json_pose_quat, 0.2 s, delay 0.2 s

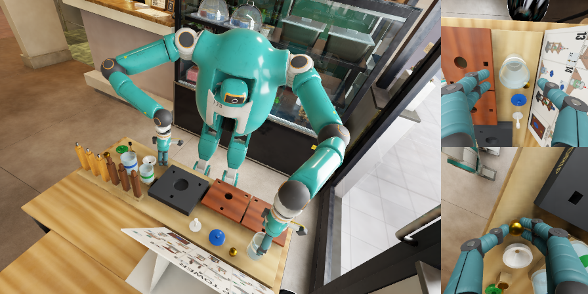R 319 -221 32, 2 0 -100, 94 33 2, 16, tips 0 -16 145, 12 16 146, -12 18 146. L 588 252 133, 0 -1 -100, 98 -20 0, 81, tips 0 49 146, 12 -49 147, -12 -49 147. Base. Camera 923 95 751, -74 -9 -67, -25 96 15
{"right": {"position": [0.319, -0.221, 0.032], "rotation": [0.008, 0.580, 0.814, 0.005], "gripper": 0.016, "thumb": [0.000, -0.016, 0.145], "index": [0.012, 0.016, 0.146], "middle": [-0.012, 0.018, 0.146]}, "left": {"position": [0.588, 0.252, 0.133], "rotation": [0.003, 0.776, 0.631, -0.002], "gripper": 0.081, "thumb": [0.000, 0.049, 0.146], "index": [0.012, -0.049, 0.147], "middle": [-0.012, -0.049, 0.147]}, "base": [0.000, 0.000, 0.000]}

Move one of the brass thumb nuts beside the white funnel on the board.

{"right": {"gripper": 0.001, "thumb": [0.000, -0.004, 0.141], "index": [0.012, 0.008, 0.144], "middle": [-0.012, 0.007, 0.143]}, "left": {"position": [0.588, 0.254, 0.105], "gripper": 0.076, "thumb": [0.000, 0.046, 0.146], "index": [0.012, -0.044, 0.147], "middle": [-0.012, -0.044, 0.147]}}
